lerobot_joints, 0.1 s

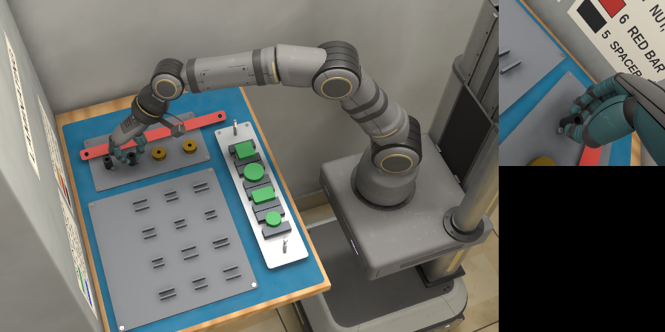R joints 24 27 4 75 16 44 -30, 594 -158 854, 0 0 -100, 100 0 0, 12, tips 13 27 104, 20 50 105, 5 51 105. Torso joints 338. Base. Camera 614 655 1980, -18 -52 -83, -94 33 0
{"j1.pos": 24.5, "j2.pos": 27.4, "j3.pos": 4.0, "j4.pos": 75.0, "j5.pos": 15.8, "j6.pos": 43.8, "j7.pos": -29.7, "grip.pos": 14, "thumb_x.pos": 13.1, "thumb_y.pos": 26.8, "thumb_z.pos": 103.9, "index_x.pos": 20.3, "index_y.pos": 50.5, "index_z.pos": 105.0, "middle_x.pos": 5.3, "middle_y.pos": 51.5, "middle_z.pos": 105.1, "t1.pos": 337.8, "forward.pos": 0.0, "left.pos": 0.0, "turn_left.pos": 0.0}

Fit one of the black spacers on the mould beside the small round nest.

{"j1.pos": 24.0, "j2.pos": 26.8, "j3.pos": 3.4, "j4.pos": 70.6, "j5.pos": 14.9, "j6.pos": 48.7, "j7.pos": -27.9, "grip.pos": 0, "thumb_x.pos": 13.1, "thumb_y.pos": 34.7, "thumb_z.pos": 102.0, "index_x.pos": 19.5, "index_y.pos": 46.9, "index_z.pos": 104.1, "middle_x.pos": 5.1, "middle_y.pos": 46.6, "middle_z.pos": 103.2, "t1.pos": 337.9, "forward.pos": 0.1, "left.pos": -0.2, "turn_left.pos": 0.0}
